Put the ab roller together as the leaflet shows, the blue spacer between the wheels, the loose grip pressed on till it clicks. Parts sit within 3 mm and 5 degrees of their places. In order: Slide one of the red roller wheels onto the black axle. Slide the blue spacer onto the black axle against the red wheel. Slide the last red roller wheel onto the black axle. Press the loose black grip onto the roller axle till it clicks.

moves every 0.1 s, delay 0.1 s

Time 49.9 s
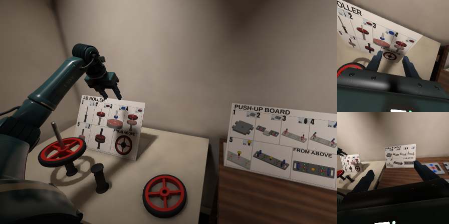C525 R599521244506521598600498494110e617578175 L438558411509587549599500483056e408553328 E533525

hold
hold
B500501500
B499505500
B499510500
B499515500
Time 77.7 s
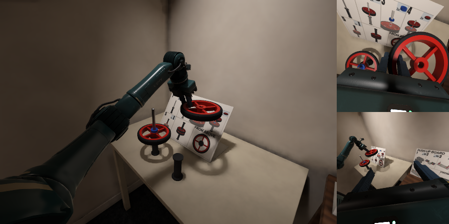C525 R599521244506521598600498494110e617578175 L519565409529591531574500432024e459552344 E533525

L448488507500488500500
L446493501500488500500
L446498498500489500500
L447502495499489500500
L447502494499489499500
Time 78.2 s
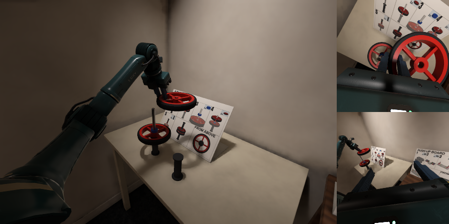C525 R599521244506521598600498494110e617578175 L487559412520591538588500453024e437553342 E533525

L448502494499489500500
L454501494500491500500
L464501496500493500500
L476503497499495499500
L488505498499497499500
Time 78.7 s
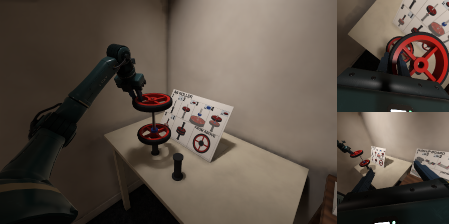C525 R599521244506521598600498494110e617578175 L464561410513591540595501468024e423555337 E533525

L495506499500499500500
L499505500
L500503500
hold
L500499500500500499500
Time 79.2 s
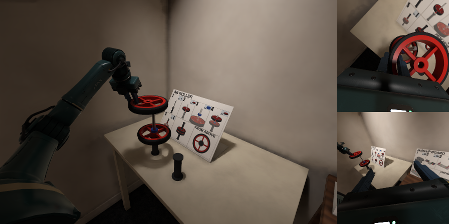C525 R599521244506521598600498494110e617578175 L461563409512591540595500470024e420556335 E533525

hold
L501500501
L504502510
L507505520
L508507523
L507507522
